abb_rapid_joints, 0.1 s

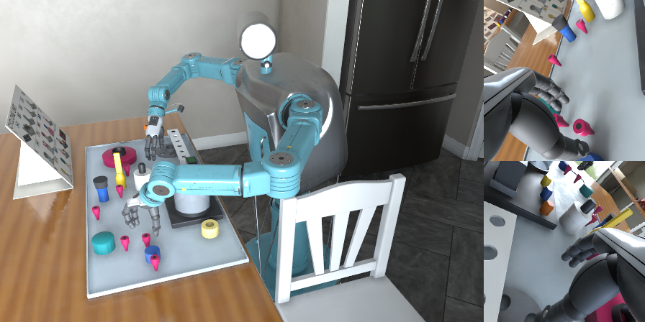R joints 92 71 -89 121 85 -43 -7, 483 -217 44, 3 4 -100, 56 83 5, 81, tips 15 -2 125, 22 95 125, 4 95 126. L joints 100 55 -87 81 107 -56 -34, 621 276 81, 0 0 -100, -58 81 0, 61, tips 15 -9 125, 21 -85 125, 4 -85 126. Torso joints 166. Base. Camera 728 1234 804, -33 -81 -49, -92 38 0
T_ROB_R: MoveAbsJ [91.9,71.1,-88.6,121.4,85.3,-42.9,-7.4], vmax, fine, tool0;
T_ROB_R: g_MoveTo 81.4;
T_ROB_R: Set_thumb [14.9,-1.7,124.6];
T_ROB_R: Set_index [21.5,94.6,125.5];
T_ROB_R: Set_middle [3.7,94.9,125.6];
T_ROB_L: MoveAbsJ [100.3,54.5,-87.3,81.4,106.8,-56.3,-33.8], vmax, fine, tool0;
T_ROB_L: g_MoveTo 60.6;
T_ROB_L: Set_thumb [14.8,-9.0,124.6];
T_ROB_L: Set_index [21.5,-84.5,125.3];
T_ROB_L: Set_middle [4.3,-84.6,125.7];
Set_torso [166.4];
Set_base [0.0,0.0,0.0];

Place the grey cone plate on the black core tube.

T_ROB_R: MoveAbsJ [91.1,70.5,-90.3,120.5,83.8,-40.9,-7.5], vmax, fine, tool0;
T_ROB_R: g_MoveTo 81.6;
T_ROB_R: Set_thumb [15.0,-1.6,124.7];
T_ROB_R: Set_index [21.5,94.8,125.5];
T_ROB_R: Set_middle [3.8,94.8,125.6];
T_ROB_L: g_MoveTo 60.7;
T_ROB_L: Set_thumb [14.8,-9.1,124.6];
T_ROB_L: Set_index [21.4,-84.8,125.3];
T_ROB_L: Set_middle [4.4,-84.8,125.7];
Set_base [-0.1,0.0,0.0];
